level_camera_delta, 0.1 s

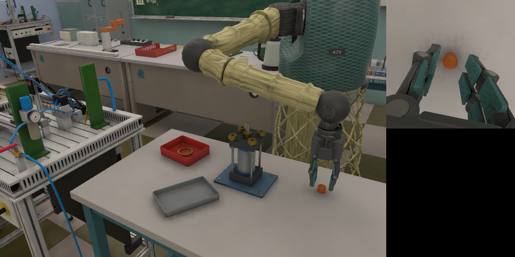R 357 563 801, 1 100 0, 87 -1 -49, 39. Base. Camera 607, -2 43 90, 100 5 0

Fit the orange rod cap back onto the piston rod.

R500517501 B500500500
